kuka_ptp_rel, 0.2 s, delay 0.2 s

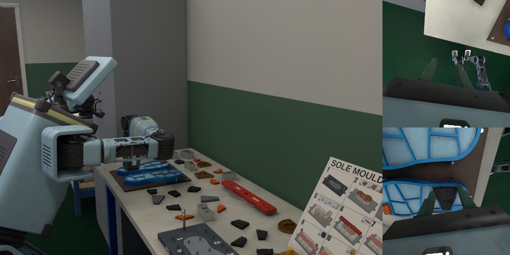R joints 116 18 -81 105 89 -98 2, 444 -27 43, -1 1 -100, -100 10 1, 53. L joints 136 62 -85 134 108 -98 -123, 362 250 124, 0 0 -100, -28 -96 0, 44. Torso joints 355. Base. Camera -440 -1464 584, 64 74 -21, 75 -66 -1

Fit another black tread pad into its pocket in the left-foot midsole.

R: PTP_REL {A1 -0.16, A2 0.00, A3 -0.12, A4 -0.01, A5 -0.19, A6 0.13, A7 -0.02}
R: GRIP(48.0)
